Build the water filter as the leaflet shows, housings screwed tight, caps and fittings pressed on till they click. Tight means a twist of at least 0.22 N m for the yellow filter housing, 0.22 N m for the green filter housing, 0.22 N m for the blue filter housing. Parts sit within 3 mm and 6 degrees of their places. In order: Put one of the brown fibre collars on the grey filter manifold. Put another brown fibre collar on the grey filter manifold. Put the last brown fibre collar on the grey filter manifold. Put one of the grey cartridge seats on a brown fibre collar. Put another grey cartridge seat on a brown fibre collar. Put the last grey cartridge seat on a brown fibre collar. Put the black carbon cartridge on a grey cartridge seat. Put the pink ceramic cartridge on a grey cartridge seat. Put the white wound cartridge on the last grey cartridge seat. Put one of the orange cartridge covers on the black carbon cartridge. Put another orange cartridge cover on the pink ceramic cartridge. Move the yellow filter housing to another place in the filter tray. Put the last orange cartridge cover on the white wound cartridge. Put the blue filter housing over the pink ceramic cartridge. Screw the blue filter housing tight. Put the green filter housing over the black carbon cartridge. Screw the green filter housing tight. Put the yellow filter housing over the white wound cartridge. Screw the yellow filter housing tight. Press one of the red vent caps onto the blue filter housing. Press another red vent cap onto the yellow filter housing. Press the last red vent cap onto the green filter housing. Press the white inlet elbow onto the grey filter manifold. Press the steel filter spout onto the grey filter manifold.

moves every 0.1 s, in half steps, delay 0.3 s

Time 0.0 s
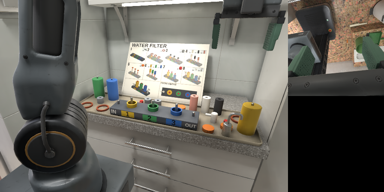C524 R548514343500600500594500465094e468472320

hold
R507506507500502500500
R517516518500504500470
R529530533500508500500
R541542547500510500500
R550552558500512500500
R556558564500514500500
R558560567500514500500
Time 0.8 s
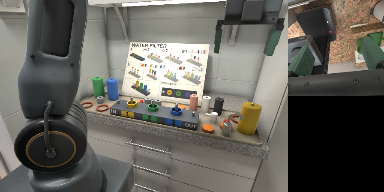C524 R553519348500600500592500462094e471473321

R559560569502514499500
R559560569502516499500
R559560569502516499500
R559560569500514500500
R558560567499514498500
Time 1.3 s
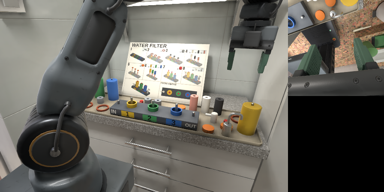C524 R569535366499600500586501449064e492483332

R557564565501516497500
R552570561502514499500
R542582549502510499500
R529594533502508499500
R517592518
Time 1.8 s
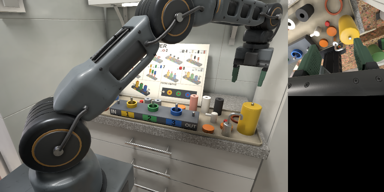C524 R582550382500600500579500439064e506498342

R507584507
R500564500
R499544498
R500526500
hold
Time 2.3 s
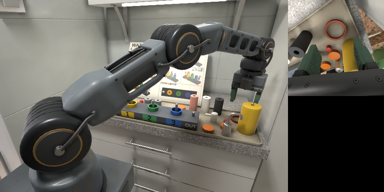C524 R588574388500600500576500435064e514513348

hold
hold
hold
R500510500
R500520500498500501500
R500534500
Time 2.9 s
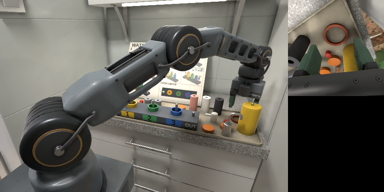C524 R588577388500600500576500435064e514514348

R499540503
R498540501
R500534500
R500524500
R500516500500500500497
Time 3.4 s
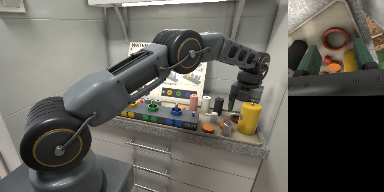C524 R588584389499600500576500435064e515517349

R500510500
hold
hold
hold
R500500500500500500497
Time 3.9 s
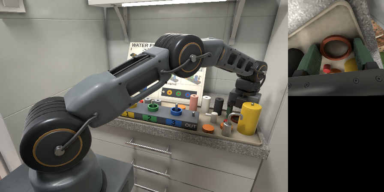C524 R588589389499600500576500435064e516519349

hold
R500500500500500500497
hold
R500500500500500500497
hold
R500500500500500500497
R500496500
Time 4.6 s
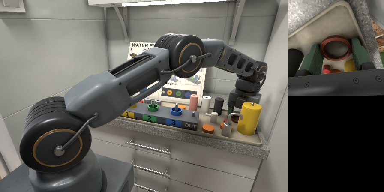C524 R588589389499600500576500435057e516519349

R500482500
R500462500
R500436500
R500418500
R500402500
R494398502
R471412503
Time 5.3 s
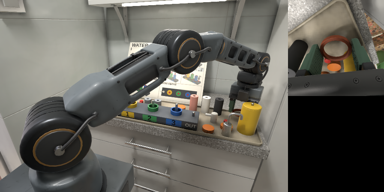C524 R588580389499600500576500435057e515516349

R442436502
R415472501
R400500501
R394516503
R394518503
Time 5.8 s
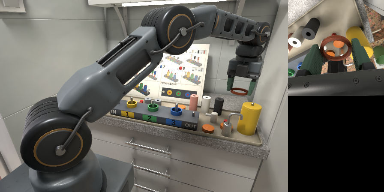C524 R577558389500600500576500435057e505500346

R394520503
R394518503
R394518503
R396518502
R409518500
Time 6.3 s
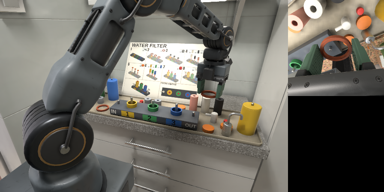C524 R552562389500600500576500435057e490486342

R426518501
R449518502
R468516502
R484510501
hold
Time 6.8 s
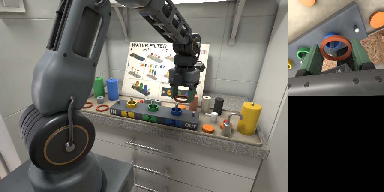C524 R528568390500600500576500435057e475477338

hold
hold
R499512496
R498524494502500499500
R498532494
R499532498
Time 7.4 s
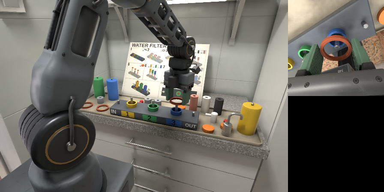C524 R526569390499600500576500435057e474477338

R500526500
R500518500
R500514500
R500516500
R500516500
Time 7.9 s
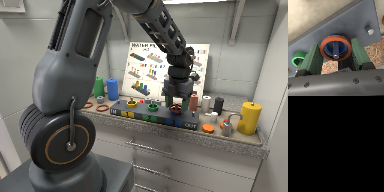C524 R525577389500600500576500435057e477478340

R500514500
R500512500
R500508500
R500504500
hold
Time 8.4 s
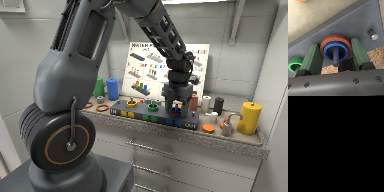C524 R525581389500600500576500435057e478479341

hold
R500504500500500500508
hold
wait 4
R500488500
R500470500
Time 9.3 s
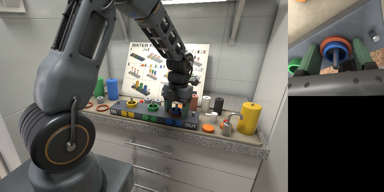C524 R525581389500600500576500435065e478480341

R492450503500498500500
R480434506
R458432516500498500505
R432446523500496500500
R410470531500494500500
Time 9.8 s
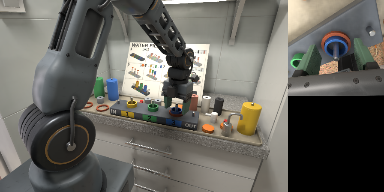C524 R524574389500600500577500436065e474477338

R402490533500494500500
R399502535500494500500
R400508537501494502500
R399510535501492502500
R399508535499492503500
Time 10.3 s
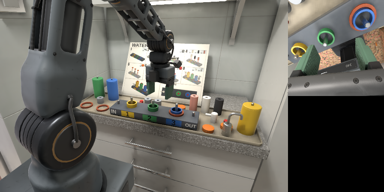C524 R504565396501600500579500439070e463473334

R397508537500494500500
R397508537500494500500
R397508537501494502500
R400508537501494502500
R400514537501494502500
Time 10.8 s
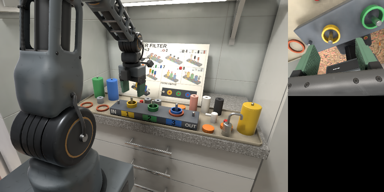C524 R477567405501600500583499444070e457473336

R402522536501492502500
R417536531
R442552521500496500500
R470554513
R487546506
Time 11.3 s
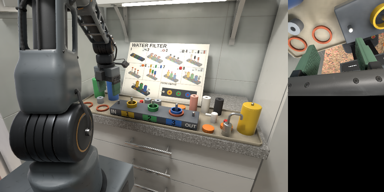C524 R452570414500600501586500449070e452476343

R498528501
R500512500
hold
hold
R502512499499500503500
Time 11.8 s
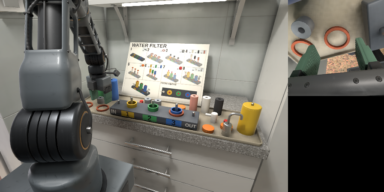C524 R446581416500600500587500450070e450478350

R502524496
R502532496
R501534497
R499528498
R500520500500500500497
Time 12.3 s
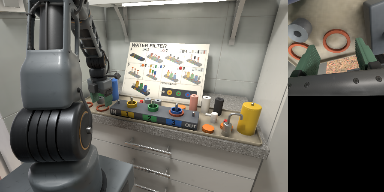C524 R446585416499600500587501450070e450479352

R500510500
hold
R500500500
R500500500500500500497
hold
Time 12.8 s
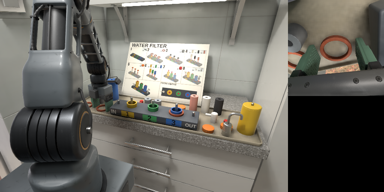C524 R446590415499600500587501450070e450481355

R500500500500500500497
hold
R500500500500500500497
hold
R500500500500500500497
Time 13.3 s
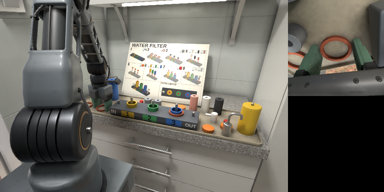C524 R446590415499600500587501450061e450481355

hold
R500496500500500500497
R500480500
R503460501500500500497
R514436496
R532422491
R557424482
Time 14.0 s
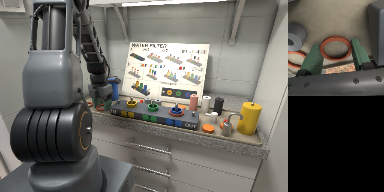C524 R446588416499600500587501450056e450481354

R582438475
R600458470
R603474468
R594488472
R580498476
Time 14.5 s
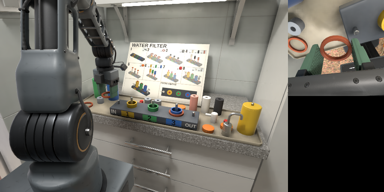C524 R460569411499600500587501450056e455474339

R556510483
R532518491
R514514496
hold
hold
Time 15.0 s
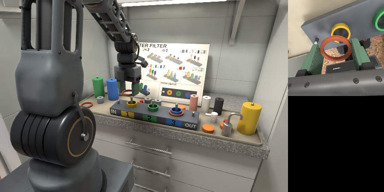C524 R480568405499600500587501450056e459474337

hold
R499512503
R499524503502502499500
R501532502
R500532500
